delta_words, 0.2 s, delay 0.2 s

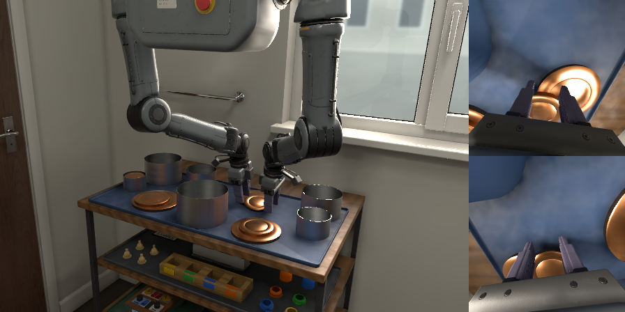R 147 550 1226, 1 99 17, -46 16 -87, 45. L 49 541 1277, 14 98 11, 46 -16 87, 44. Base. Camera 576, 1 29 96, 100 -3 0

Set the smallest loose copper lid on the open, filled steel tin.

R left 15 up 30 away 4 tipnear 1 ccw 1 tipleft 1 close 1 L left 2 up 29 near 2 tipnear 1 tipleft 1 close 1 B500500500
